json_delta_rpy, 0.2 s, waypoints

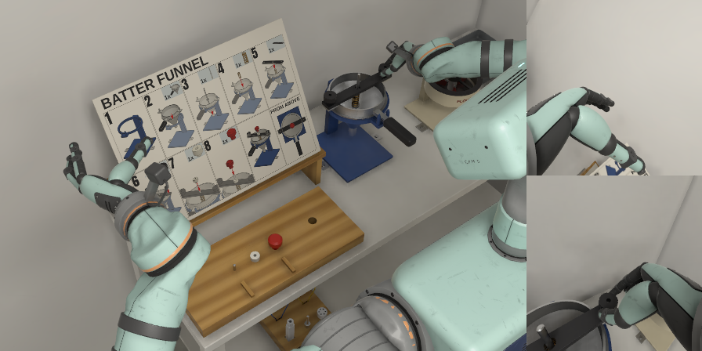R 597 -349 221, 51 31 -80, 54 -84 1, 12, tips 12 22 104, 13 56 105, 5 38 53. L 413 349 551, 82 -57 -5, -56 -82 14, 81, tips 13 10 103, 18 -89 104, 3 -89 105. Base. Camera -239 542 1230, 55 -37 -75, -57 -82 -1

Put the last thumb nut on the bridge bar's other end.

{"right": {"position": {"x": 0.0, "y": 0.1, "z": 0.4}, "grip": 0.28, "thumb": {"thumb_x": -0.3, "thumb_y": -6.8, "thumb_z": 0.0}, "index": {"index_x": -0.3, "index_y": 8.0, "index_z": 0.1}, "middle": {"middle_x": 0.0, "middle_y": -1.0, "middle_z": 5.0}}, "left": {"position": {"x": 0.0, "y": 1.1, "z": -0.3}, "rotation": {"roll": 0.0, "pitch": -0.1, "yaw": 0.0}}, "base": {"forward": 0.0, "left": 0.1, "turn_left": 0.0}}
